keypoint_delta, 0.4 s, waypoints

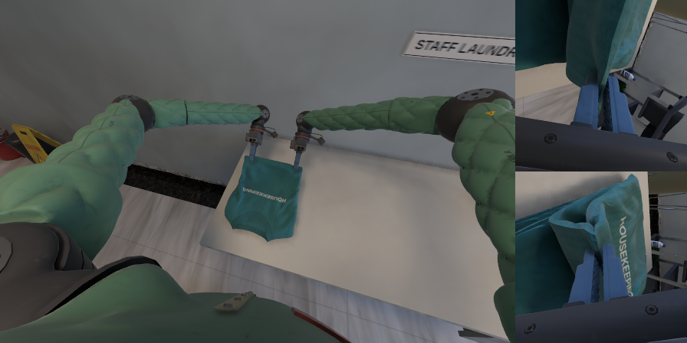R 172 629 559, -21 68 -70, -17 -73 -66, 6. L -30 630 612, -20 68 -71, -18 -74 -65, 8. Base. Head 16 49. Camera 1587, 0 76 64, 100 0 0

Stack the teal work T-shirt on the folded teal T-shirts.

R511555536494480481496484490 L511553536497486491494482482 B500500500
